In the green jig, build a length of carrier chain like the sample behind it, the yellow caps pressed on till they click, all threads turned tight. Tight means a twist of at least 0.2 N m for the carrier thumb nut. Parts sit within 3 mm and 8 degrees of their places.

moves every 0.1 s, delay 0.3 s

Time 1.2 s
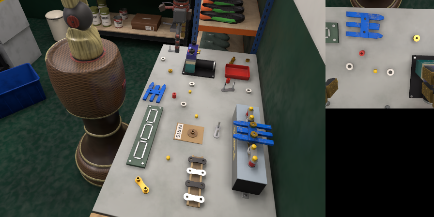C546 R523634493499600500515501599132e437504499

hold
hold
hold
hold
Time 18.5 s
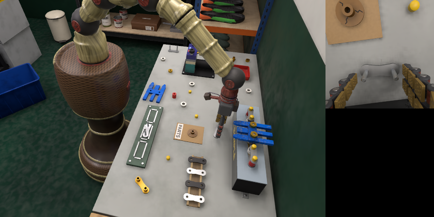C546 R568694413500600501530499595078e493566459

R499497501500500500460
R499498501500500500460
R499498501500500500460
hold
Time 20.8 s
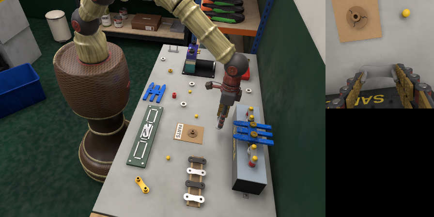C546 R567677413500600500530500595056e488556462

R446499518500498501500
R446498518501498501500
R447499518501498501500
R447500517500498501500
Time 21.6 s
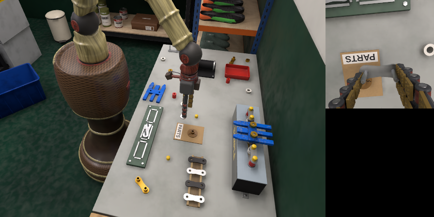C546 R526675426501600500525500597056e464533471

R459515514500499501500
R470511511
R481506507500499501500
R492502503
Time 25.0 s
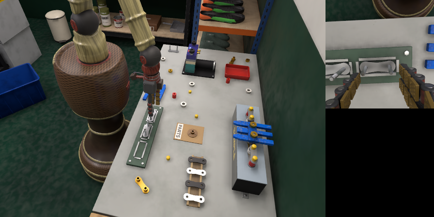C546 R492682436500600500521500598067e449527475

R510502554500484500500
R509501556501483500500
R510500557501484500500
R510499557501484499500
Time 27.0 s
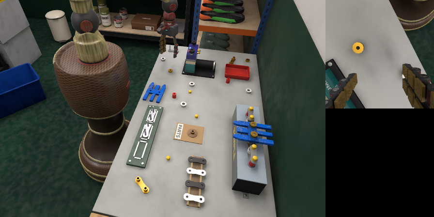C546 R513679548500600498421501561078e455524526

R510501554501484500500
R510502551501485500500
R508502545501486500500
R505502533502490499500
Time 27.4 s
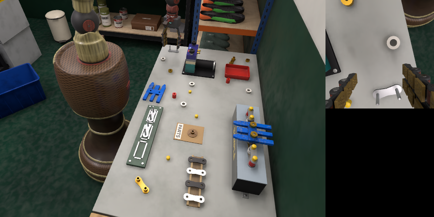C546 R517679572500600499409500541078e459528538

R503500520502494499500
R502498508
hold
R499499499
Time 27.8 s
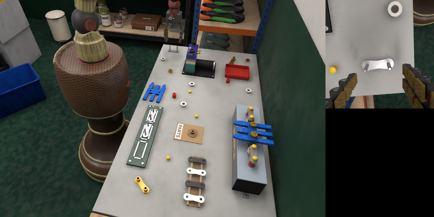C546 R520681589500600499403500524078e463533548

R499499499500500500500
hold
R499500499
R500506496500499500500
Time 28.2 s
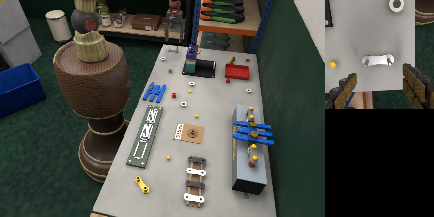C546 R521681591500600500403500523078e463533549

R500515493500498500500
R500524495
R500528498
R499523499
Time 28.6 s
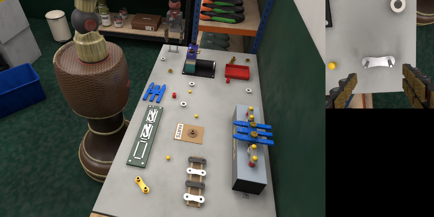C546 R521683590500600500402500522078e464534549

R499513499
R499504499
hold
R499499499
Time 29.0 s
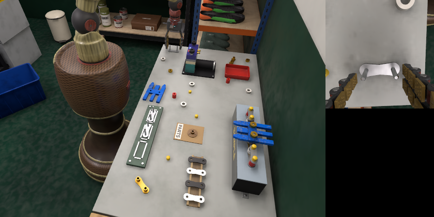C546 R521694589500600499402500521078e469540552

R499499499500500500460
R499499499500500500460
R499498499500500500460
hold
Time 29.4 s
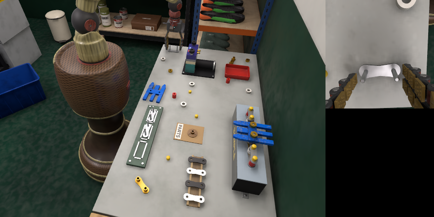C546 R521695589500600500402500521078e470541552

hold
R499498499500500500460
R499498499500500500460
R499498500500500499460
R499498500501500499490
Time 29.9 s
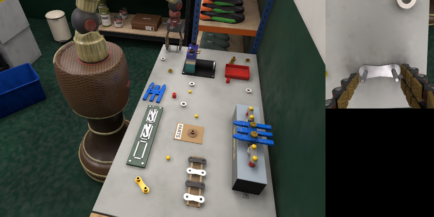C546 R521695589500600500402500521069e470541552

R499498499501500500490
R499498499500500500490
R499498499
hold
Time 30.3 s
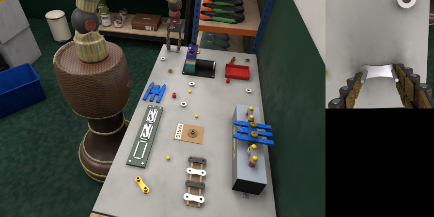C546 R521695589500600500402500521057e469541552

hold
hold
hold
hold
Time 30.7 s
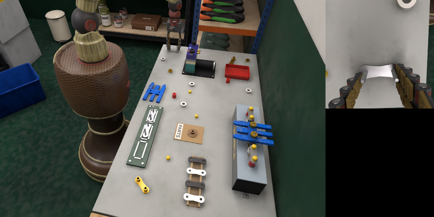C546 R521695589500600500402500521056e469541552

hold
R499498498
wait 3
R498489499
R498479498
R497467489500502500500
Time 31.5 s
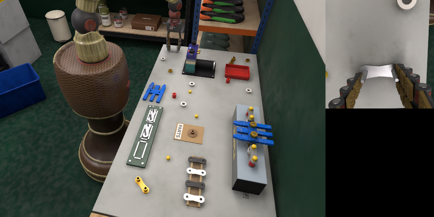C546 R521695589500600500402500521056e469541552

R495463478500505500500
R493465464500508500500
R491472454500510501500
R490481447500512501500
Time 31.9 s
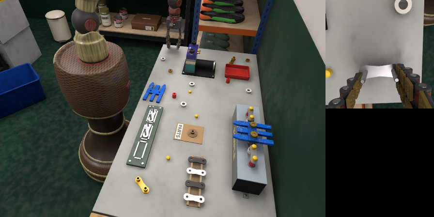C546 R521688587500600500402500522056e466536549

R490488445499513500500
R489494444499512500500
R489496444499512500500
R488498443499513501500
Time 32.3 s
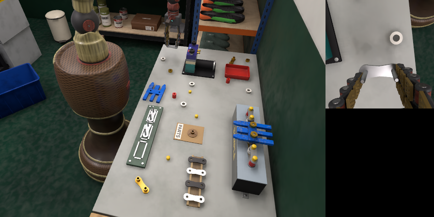C546 R518676569500600501407500536056e458526536

R488498443498513501500
R489498443498512500500
R490498444499512500500
R489498443499513500500
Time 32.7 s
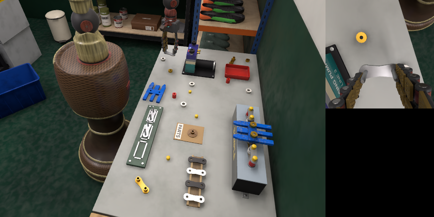C546 R513674545500600501415499553056e452522524

R489498443499513500500
R489498443498512500500
R489498443498512500500
R488499443499513500500
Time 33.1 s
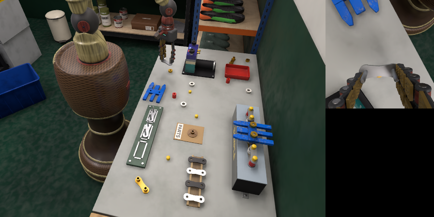C546 R509674521500600501426499567056e448519514

R488499443499513500500
R489498443498512501500
R489498443498512501500
R489498443499513500500
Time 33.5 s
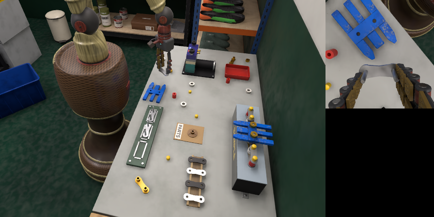C546 R505674498501600501440499580056e445518505

R489498443499513500500
R489498442498513501500
R489498442498512501500
R489498443499512500500
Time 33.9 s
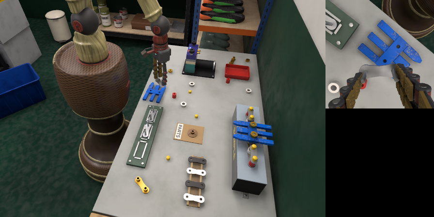C546 R501673474501600501455499589056e444519496

R489498444499512500500
R489498443499513500500
R489499443498513501500
R489499444498513501500
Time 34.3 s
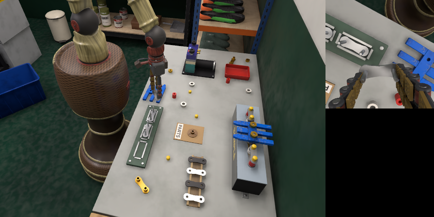C546 R496673450500600501472499596056e444520486

R490498444499512501500
R490498444499512500500
R489499444499512500500
R489501445498513500500
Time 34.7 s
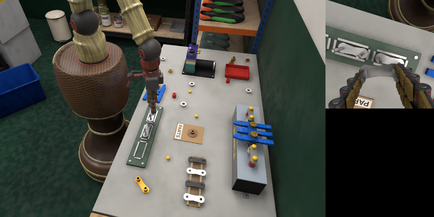C546 R492673426500600501491499600056e445524474

R490504446499512500500
R491515454499510500500
R493523465499508500500
R496523479498505500500
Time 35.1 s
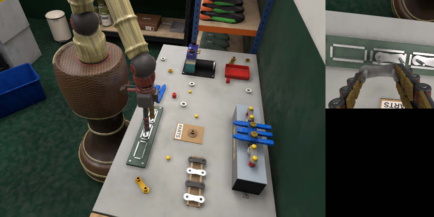C546 R488673402500600501509499600056e445529461

R498516490498502500500
R499507498
hold
hold
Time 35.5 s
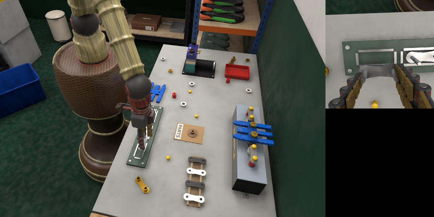C546 R485682386500600501521499598056e447537449

hold
hold
hold
R500498502
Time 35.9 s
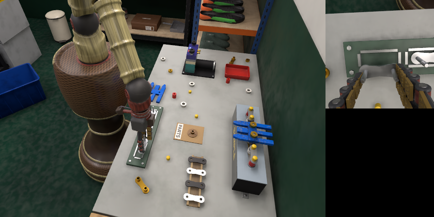C546 R485684385500600500522500598056e447539448

hold
hold
R499498502
hold
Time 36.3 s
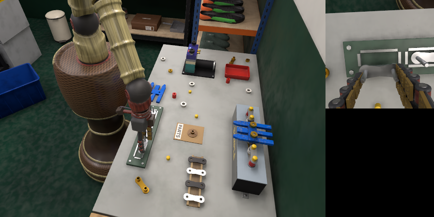C546 R485684385500600500522500598056e447539448

hold
R495500502
R491503503
R490507503
R491508502
R494509502
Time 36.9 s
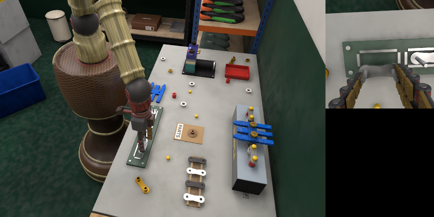C546 R485684386500600500521500598056e447539448

R498508501
R500507501
R500505501
R499502501
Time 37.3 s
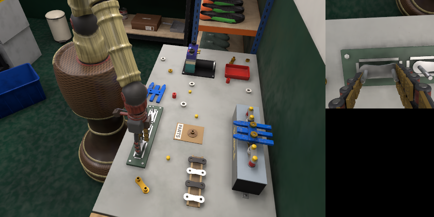C546 R481688386500600500522500598056e446540447

hold
hold
hold
R499498501500500500511
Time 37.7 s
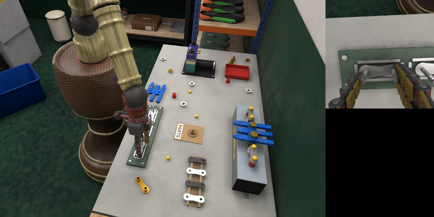C546 R481691386500600500521500598056e447542446

hold
hold
hold
hold
hold
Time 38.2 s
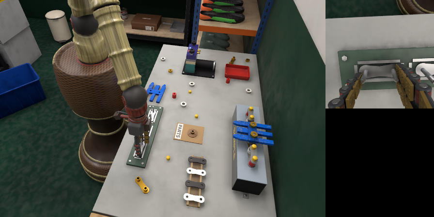C546 R481691386500600500522500598059e447542446

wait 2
R499490501
R499481501
R500470499500499500500
R500466496500497500519
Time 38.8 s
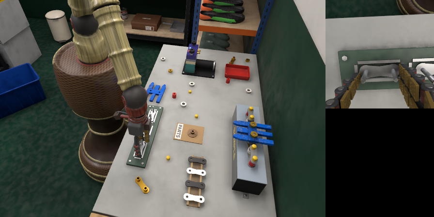C546 R481691386500600500522500598067e447542446

R500473488500491500500
R500486480500486500500
R501496475500483501500
R501501474500482501500
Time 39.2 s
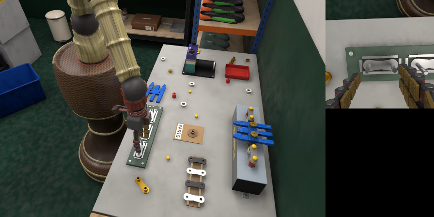C546 R481681385500600500519500598067e445537450

R501502474500482500500
R500502475500482499500
R500503475499482499500
R500505475499482500500
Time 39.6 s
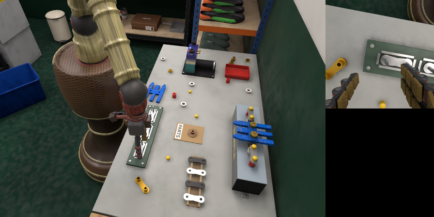C546 R482678375500600500496500600077e445539445

R500507475499482500500
R501509474499482500500
R501509474499483500500
R501510476499483500500
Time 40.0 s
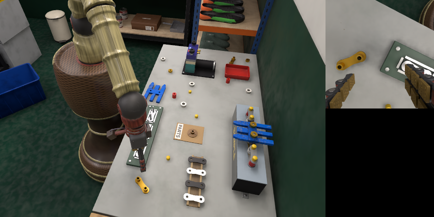C546 R482680364500600501469499595086e446546438

R500507482499487500500
R500504488499491499500
hold
R499499499499499500500
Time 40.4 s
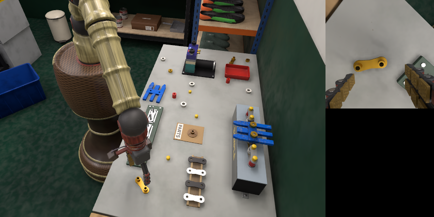C546 R483685352500600501445499584086e448554430

R499498501
hold
R499499501
R500503500
